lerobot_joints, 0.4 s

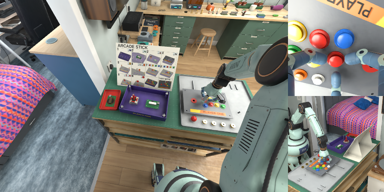R joints 15 37 96 3 41 -97, 498 -138 36, 0 0 -100, 19 98 0, 34, tips 0 -25 132, 21 13 133, -21 13 132. Torso joints 284. Base. Camera 43 219 673, 56 7 -83, 13 -99 0
{"j1.pos": 15.0, "j2.pos": 36.6, "j3.pos": 95.8, "j4.pos": 3.0, "j5.pos": 40.6, "j6.pos": -96.5, "grip.pos": 24, "thumb_x.pos": 0.0, "thumb_y.pos": -25.0, "thumb_z.pos": 132.4, "index_x.pos": 21.4, "index_y.pos": 12.6, "index_z.pos": 132.6, "middle_x.pos": -21.2, "middle_y.pos": 12.6, "middle_z.pos": 132.3, "t1.pos": 284.1, "forward.pos": 0.0, "left.pos": 0.0, "turn_left.pos": 0.0}

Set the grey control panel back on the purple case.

{"j1.pos": 15.0, "j2.pos": 37.6, "j3.pos": 95.9, "j4.pos": 3.1, "j5.pos": 39.5, "j6.pos": -96.6, "grip.pos": 24, "thumb_x.pos": 0.0, "thumb_y.pos": -25.0, "thumb_z.pos": 132.2, "index_x.pos": 21.6, "index_y.pos": 12.6, "index_z.pos": 133.0, "middle_x.pos": -21.6, "middle_y.pos": 12.3, "middle_z.pos": 132.4, "t1.pos": 284.1, "forward.pos": 0.0, "left.pos": 0.0, "turn_left.pos": 0.0}
